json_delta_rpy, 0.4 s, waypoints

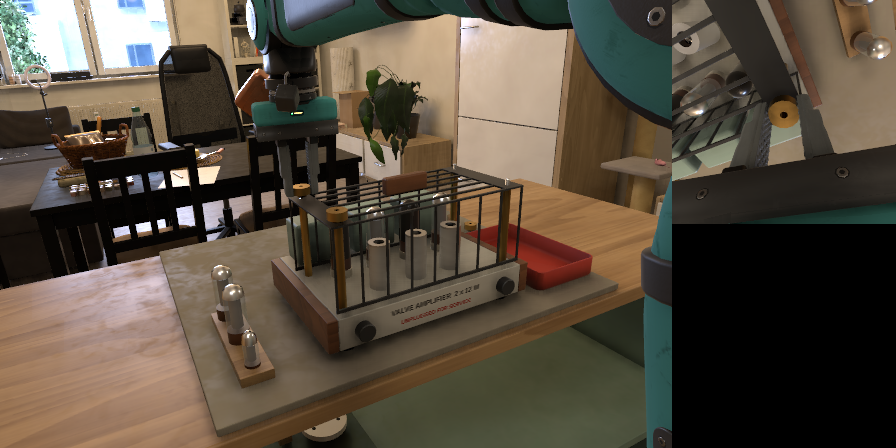R 643 -267 215, 0 -1 -100, 55 84 -1, 25. Camera 146 177 399, 65 -67 -35, -73 -68 -6

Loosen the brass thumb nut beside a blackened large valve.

{"arm": {"position": {"x": 0.5, "y": 0.2, "z": 0.6}, "rotation": {"roll": 0.5, "pitch": -0.2, "yaw": 61.6}, "grip": 0.11}}
